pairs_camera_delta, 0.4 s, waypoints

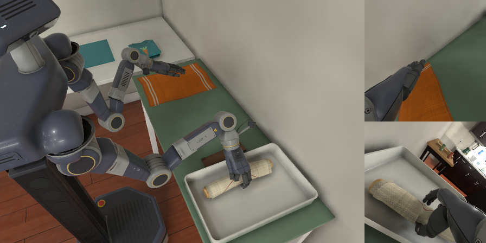R 220 210 952, 6 69 72, 38 66 -65, 61, tips 15 9 124, 24 85 126, 7 85 125, -10 40 66, -22 40 59. L -79 -197 1238, 19 64 75, -90 41 -13, 29, tips 55 -104 74, 27 -143 97, 5 -153 102, -17 -145 97, -40 -123 85. Base. Camera 1681, -6 -69 -72

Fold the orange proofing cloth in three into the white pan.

R: position x=-4 y=-46 z=-48 grip=-1 thumb thumb_x=+0 thumb_y=-1 thumb_z=+0 index index_x=+0 index_y=+0 index_z=+0 ring ring_x=+0 ring_y=+0 ring_z=+0 little little_x=+1 little_y=-1 little_z=+1 | L: position x=+0 y=+0 z=+0 grip=+1 thumb thumb_x=+0 thumb_y=+0 thumb_z=+0 index index_x=+0 index_y=+0 index_z=+0 middle middle_x=+0 middle_y=+0 middle_z=-1 ring ring_x=+0 ring_y=+0 ring_z=+0 little little_x=+0 little_y=+0 little_z=+0 | base forward=+0 left=+0 turn_left=+0.0
